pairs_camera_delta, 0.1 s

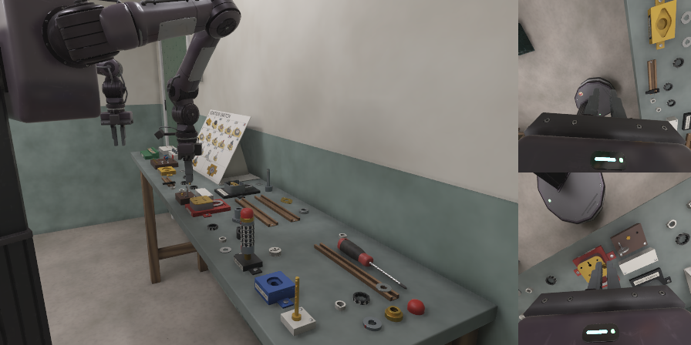R -227 18 1155, 1 97 26, -6 -26 96, 8. L -552 -119 1407, 1 97 26, 99 -4 11, 18. Base. Camera 411, -1 -97 -26

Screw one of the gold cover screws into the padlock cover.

R: position x=+9 y=+17 z=-10 rotation rx=-0.4 ry=-13.8 rz=-3.9 grip=-8 | L: position x=+0 y=+0 z=+0 rotation rx=+0.1 ry=+0.0 rz=+0.0 | base forward=+0 left=+0 turn_left=+0.0
